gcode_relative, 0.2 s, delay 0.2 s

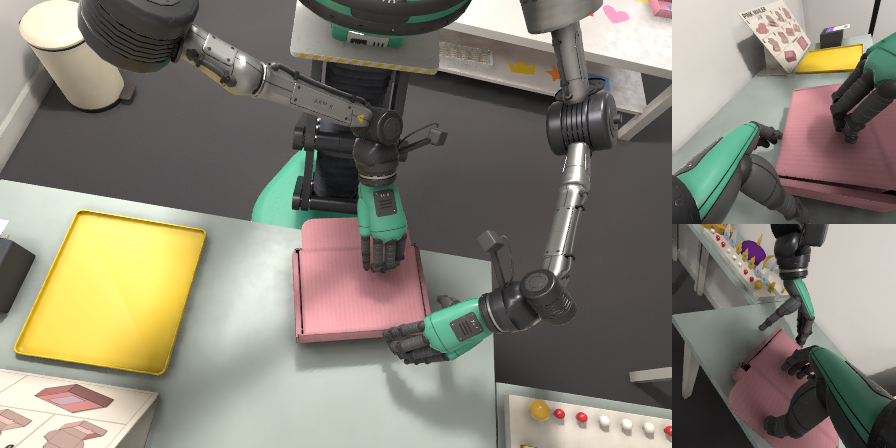R 389 57 855, 4 1 -100, 95 31 5, 70, tips 15 4 124, 21 89 125, 4 89 126, -12 90 121, -28 91 109. L 514 127 830, -27 -21 -94, -61 79 0, 96, tips 15 12 123, 21 -107 124, 4 -106 125, -13 -107 122, -28 -105 102. Base. Camera 680 -75 1524, -43 7 -90, -6 99 10

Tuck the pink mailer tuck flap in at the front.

T1 G91 G1 X-0.8 Y0.0 Z-2.9 A0.8 B-2.3 C0.0 S70.6
T1 M100 (thumb) -0.1 -0.2 1.0
